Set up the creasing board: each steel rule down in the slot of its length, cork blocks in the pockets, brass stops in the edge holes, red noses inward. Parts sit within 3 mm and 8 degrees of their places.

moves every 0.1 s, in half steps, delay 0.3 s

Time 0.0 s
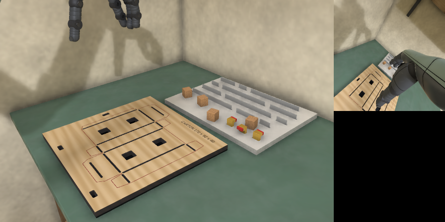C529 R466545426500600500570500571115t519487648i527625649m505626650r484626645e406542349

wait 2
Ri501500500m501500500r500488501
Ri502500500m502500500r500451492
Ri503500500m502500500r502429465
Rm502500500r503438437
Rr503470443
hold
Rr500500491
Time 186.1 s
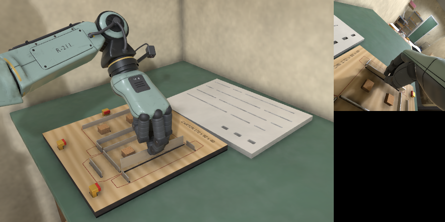C529 R493602392499600492559495419000t519548648i530564650m508564649r487552567e416546353

R502506504502500497500
R500508500503500495500
R498506499
hold
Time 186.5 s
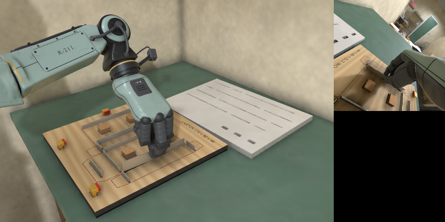C529 R493604392499600493558495419000t519548648i530564650m508564649r487552567e416546353

hold
R498504499502500497500t501511496i499494498m500495498
R497508498t500504499i500498499m500498499
R497506498t500499500i500501500m500501500
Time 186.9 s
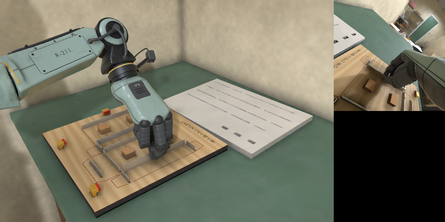C529 R493605392501600494558495419000t519548648i530564650m508564649r487552567e415546352

R498504499501500498500
Rt500499500i499501500m500501500
Rt500498500
Rt500496500i500503500m500503500
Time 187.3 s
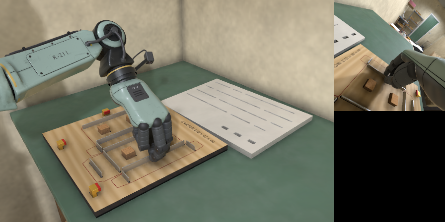C529 R493606392503600495558495419000t520547648i531565650m508565650r487552567e414546352

Rt500491500i500509500m500507499r500498503
Rt500489501m500508500r500497507
Rt500488501i500505500m500505500r500497508
R498498499r500498508
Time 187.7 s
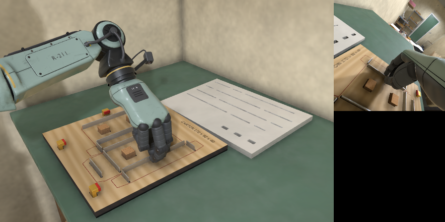C529 R493606392503600496558495419002t519546648i530567650m508567650r487552567e414546351

R498482499t500488501i500502500m500503501r500499505
R500462500500498500500t500489500i500506500m500507500r500500504
R501440503500488500500t500493500i500509500m500510500
R500424507501478503500t500496500i500509500m500509500
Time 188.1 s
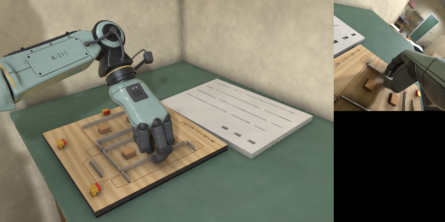C529 R492606391503600496558495419020t519535648i530574650m508574649r487548577e414546351

R500420517501470503500t500499500
R501424527502466501500
R501432542502464501500
R501444559500464500500
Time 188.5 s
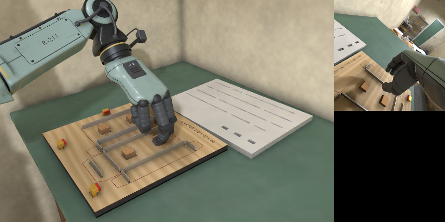C529 R492591393503600497567496426038t519527649i530584650m508584650r487549580e412546349

R501464573500464500500
R501482580501464503500
R500494582502466504500
R501500585503466502500
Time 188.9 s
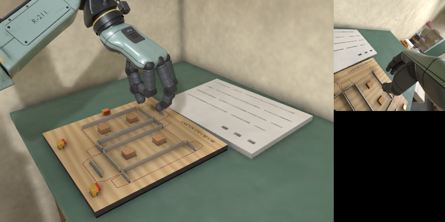C529 R493578403503600498585496447040t519526648i530585650m508585650r487549580e412546351

R501500585502464501500
R501500585502464501500
R501500585503464502500
R499500584503464502500
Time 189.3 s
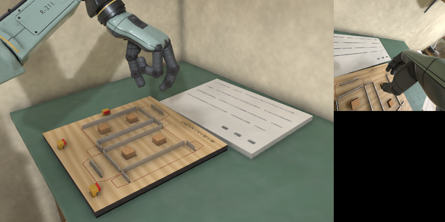C529 R493576422501600498596498472040t519526648i530585650m508585650r487549580e416545358

R500500582502466501500
R501500570502470501500
R500500539502482501500
R499500512
